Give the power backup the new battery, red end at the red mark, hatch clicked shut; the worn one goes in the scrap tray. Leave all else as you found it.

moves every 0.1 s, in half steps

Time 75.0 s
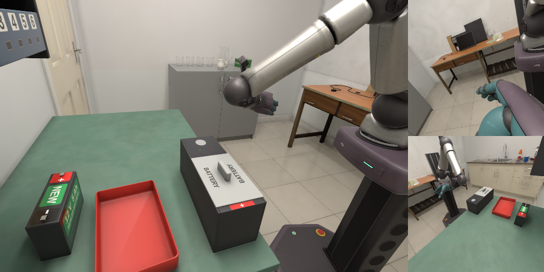C527 R549556440496552586600496507096t515488623i521606624m504606625r487607622l472604602e589477384

R502500502
R502494502
R502480502e500482500
R502460502e500464500
R502442502e502448500
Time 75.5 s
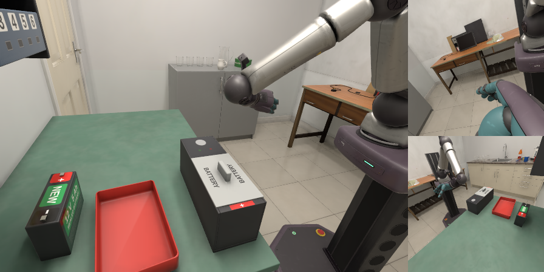C527 R549553440496551586600496507096t515488623i521606624m504606625r487607622l472604602e590474384

R502438502e502444502
R502440502e502444502
R502446502e498448500
R502460502e492456499
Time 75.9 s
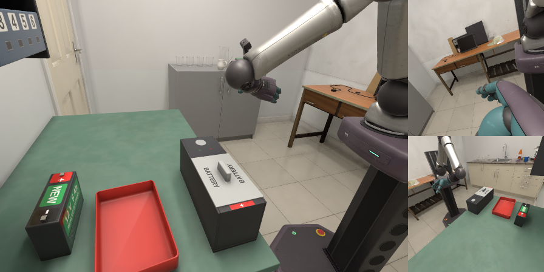C527 R549543440496551586600496507096t515488623i521606624m504606625r487607622l472604602e590465384

hold
hold
hold
hold
R502498502
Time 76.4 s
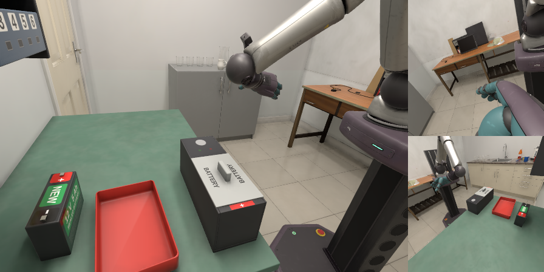C527 R549541440496551586600496507096t515488623i521606624m504606625r487607622l472604602e589462384

B505503504
B516508512
B529516521
B539522529
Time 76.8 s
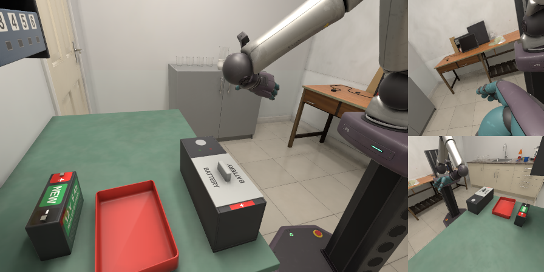C527 R543541434493552585599496510096t515488623i521606624m504606625r487607622l472604602e584462378

B547527535
B553530540
B556532542
B556532542
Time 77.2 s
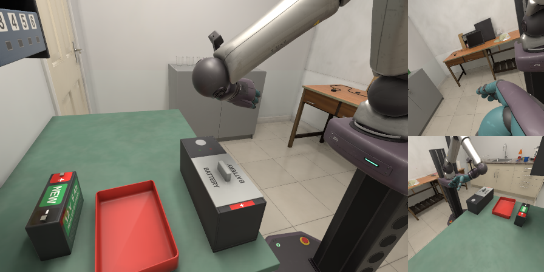C527 R519541406484552584598496521096t515488623i521606624m504606625r487607622l472604602e568462356

B553531540
B547527536
B538522530
B528516522
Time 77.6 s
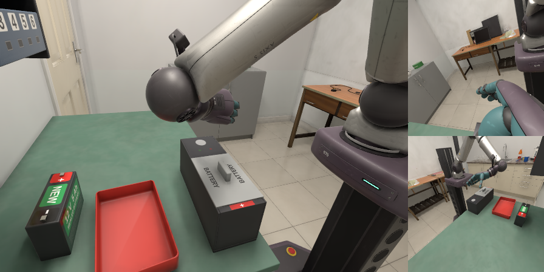C527 R502541380476551582595496530096t515488623i521606624m504606625r487607622l472604602e555462333

B517509513
hold
hold
hold
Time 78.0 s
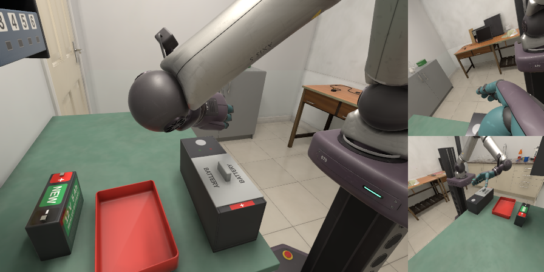C527 R498541372473551581594496533096t515488623i521606624m504606625r487607622l472604602e552461328

hold
hold
hold
hold
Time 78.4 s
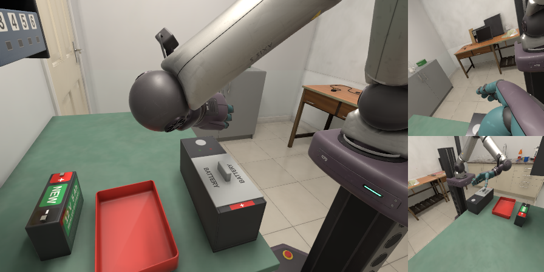C527 R497541372473551581594496534096t515488623i521606624m504606625r487607622l472604602e552462328

hold
hold
Ri501500500r500495501
Rm501500500r500472499l501485506
Ri502500500m502500500r501440477l505454502
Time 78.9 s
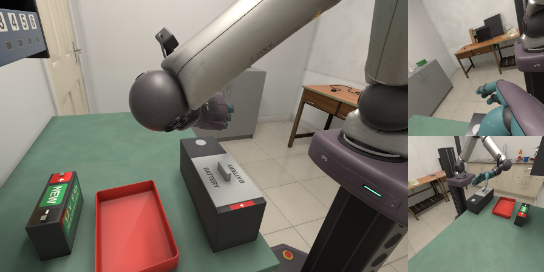C527 R497541372473551581594496534096t515488623i522605624m504606625r487589622l472596606e552462328

Rr502441452l507437478
Rr505465447l506452454
Rr502491467l505480457
Rl501498477
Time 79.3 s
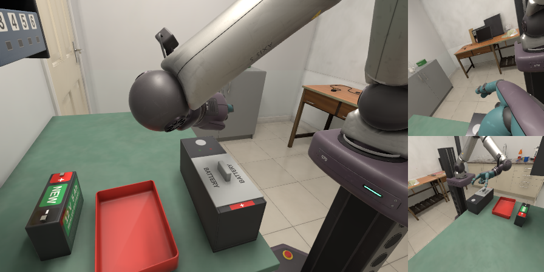C527 R497541372473551581594496534096t515488623i523606624m506606625r490540568l479538564e552462328

Rr500501497l501500496
R504500500500494500500t500509501i501488501m500491500r500501498l500501497
R510504493500482498500t500512501i501485501m500488500
R515508489502466496500t500513501i500487500m500488500
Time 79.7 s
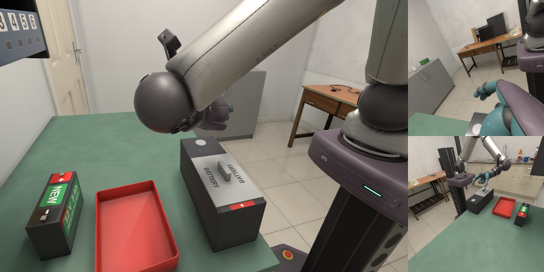C527 R498541371469552580592495538082t515497624i524593625m506597625r490541566l479539560e553461328

R521508487501450492500t500512500i500489500m500488500
R521508487501438490500t500513500i500488500m500488500
R521508487501430490500t500513500i500487500m500488500
R521506489501428490500t500512500i500488500m501488500
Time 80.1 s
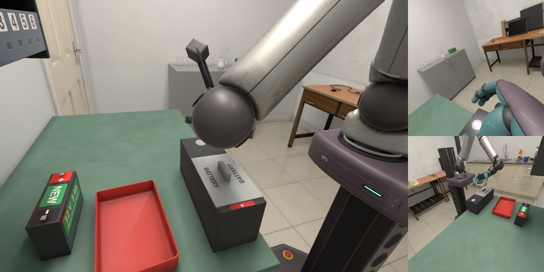C527 R500543368447553566574490567053t515512624i524578625m506583625r490541566l479539560e562455329

R519506489501428490500t500511500i500488500m501488500
R519506491501428488500t500509500i500489500m500488500
R518506493501428488500t500509500i500495500m500489500
R518506493503426490500t500508500i500496500m500495500
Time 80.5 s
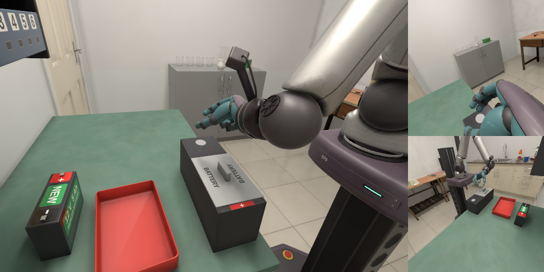C527 R502544365428556541540486590029t515524624i524567625m506568626r490541566l479539560e572448334

R518506493501426490500t500503500m500496500
R517506491501428490500
R518504493501428488500t501511497i499494498m500493498r500500499l500500499
R515506491503428490500t500504499i500498499m500498499r500499500l501500500
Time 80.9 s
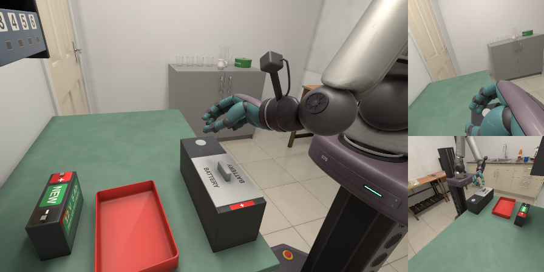C527 R504545363421560510499483599017t515531623i523563625m506563625r490541565l478539559e582443342

R514506493503426490500t500501500i500501500m500501500
R514506493501428490500t499496501r500500501l500500501
R511506491501428490500
R511506491501430490500
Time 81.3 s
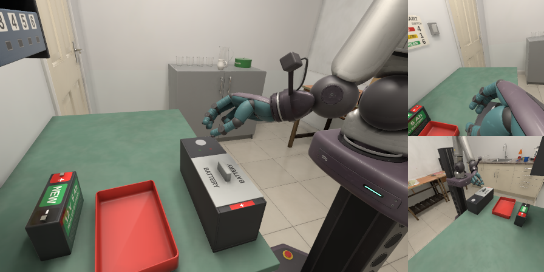C527 R506546360427565479460483590022t515528624i524565625m506566625r490540566l478539560e590440352

R509506491503434490500
R509506491503438490500
R507506491503442492500
R507508491501444492500
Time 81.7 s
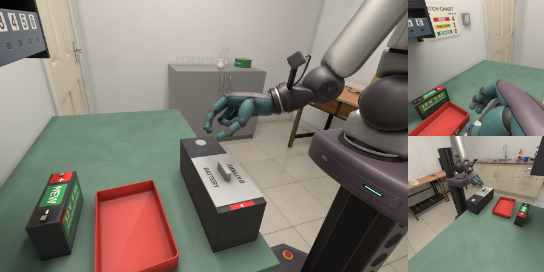C527 R508547358441568457431485571022t515528624i524565625m506566625r490540566l478539560e595439358

R505508492501444492500
R505508492503442490500
R505510490503438490500
R505510490503434490500
